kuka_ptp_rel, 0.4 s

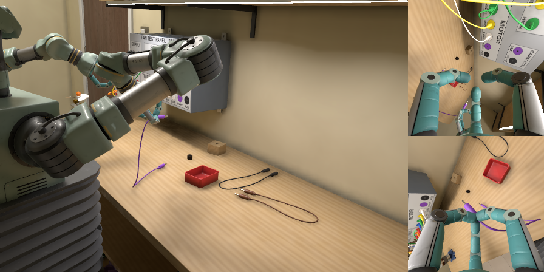R joints 124 29 -95 136 -139 112 80, 451 -105 231, 69 -5 -73, -71 15 -68, 1, tips 0 -7 130, 8 3 133, -9 4 133. L joints 109 65 -84 116 -107 58 48, 553 209 303, 69 -53 -49, 70 31 65, 24, tips 0 20 133, 17 -10 133, -18 -10 133. Torso joints 239. Base. Camera -333 -867 533, 77 56 -31, 60 -80 5

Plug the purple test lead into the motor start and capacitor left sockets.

R: PTP_REL {A1 0.00, A2 0.20, A3 0.02, A4 0.14, A5 -0.01, A6 -0.03, A7 0.00}
R: GRIP(0.0)
L: PTP_REL {A1 0.09, A2 -0.12, A3 -0.01, A4 0.09, A5 -0.18, A6 0.10, A7 0.21}
L: GRIP(24.1)
